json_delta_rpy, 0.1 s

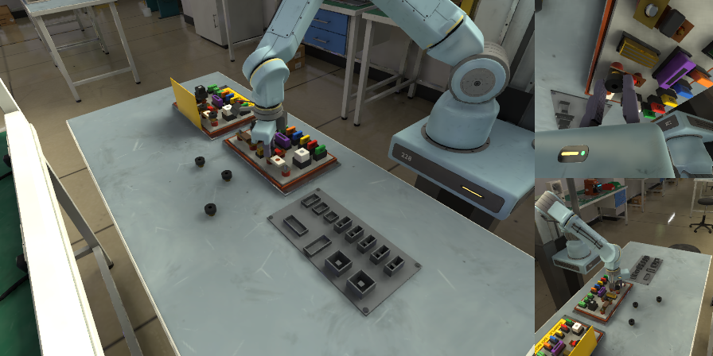R 497 -241 66, 0 0 -100, -78 -62 0, 24. Base. Camera 871 320 533, -41 -64 -65, -81 58 -6

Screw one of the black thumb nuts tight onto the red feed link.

{"arm": {"position": {"x": -0.5, "y": 1.5, "z": 0.0}, "rotation": {"roll": 0.0, "pitch": -0.1, "yaw": -7.9}, "grip": 0.01}}
